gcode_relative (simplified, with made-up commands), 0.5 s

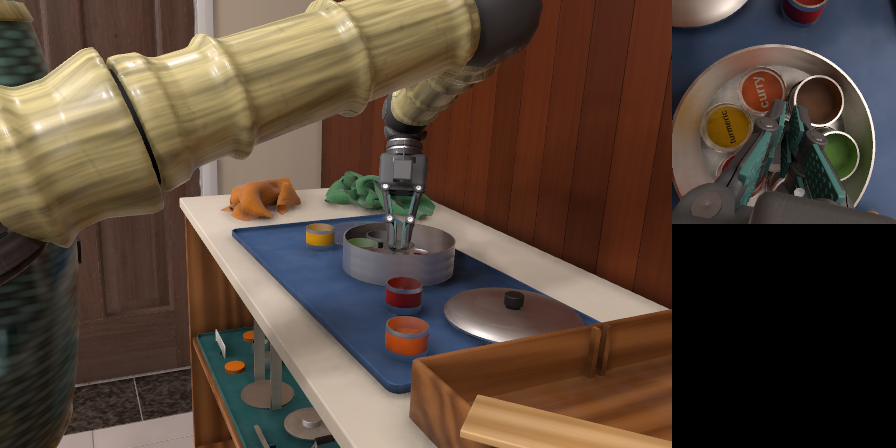R 731 67 60, -29 -34 -90, -76 65 0, 8. Camera 67 -747 386, 53 80 -28, 84 -54 3

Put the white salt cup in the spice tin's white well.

G91 G1 X-0.6 Y-0.7 Z21.3 A0.2 B0.1 C0.0 S9.6
